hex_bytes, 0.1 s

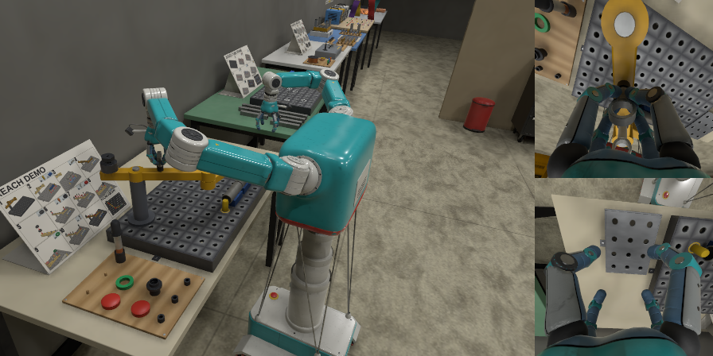R 53 689 1663, -1 100 0, -85 -1 -52, 80, tips 0 -47 123, 47 0 123, 0 47 123, -47 0 123. L -318 626 1147, 1 100 -2, -80 2 60, 9, tips 0 11 122, 13 0 123, 0 -12 123, -11 0 123. Base. Camera 868, 4 50 86, 100 -7 0

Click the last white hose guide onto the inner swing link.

8008008008008008005CE800800800800800800800800800800800800800800800800800800FFF8008A786B8D982D8A07FA7178B575482D878800800800
